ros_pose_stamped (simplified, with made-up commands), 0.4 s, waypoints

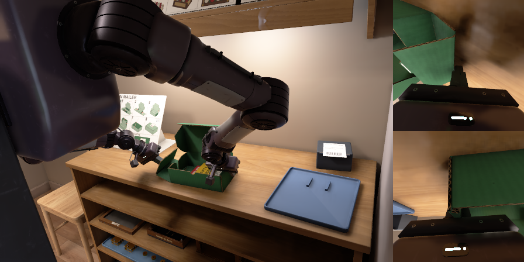R 586 -132 829, 63 2 -77, -3 100 0, 9. L 574 169 824, 51 -44 -74, -3 85 -53, 0. Base. Camera -259 -533 1368, 79 50 -35, 49 -86 -12
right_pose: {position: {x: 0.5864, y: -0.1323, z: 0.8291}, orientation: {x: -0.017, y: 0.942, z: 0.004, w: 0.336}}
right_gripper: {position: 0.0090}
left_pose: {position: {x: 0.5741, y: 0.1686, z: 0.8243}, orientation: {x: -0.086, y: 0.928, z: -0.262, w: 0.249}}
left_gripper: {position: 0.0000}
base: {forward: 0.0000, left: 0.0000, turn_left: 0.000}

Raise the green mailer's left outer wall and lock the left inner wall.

right_pose: {position: {x: 0.5860, y: -0.1326, z: 0.8239}, orientation: {x: -0.018, y: 0.940, z: 0.003, w: 0.341}}
right_gripper: {position: 0.0000}
left_pose: {position: {x: 0.5757, y: 0.1454, z: 0.8519}, orientation: {x: -0.110, y: 0.896, z: -0.355, w: 0.244}}
left_gripper: {position: 0.0004}
base: {forward: 0.0001, left: 0.0000, turn_left: 0.000}
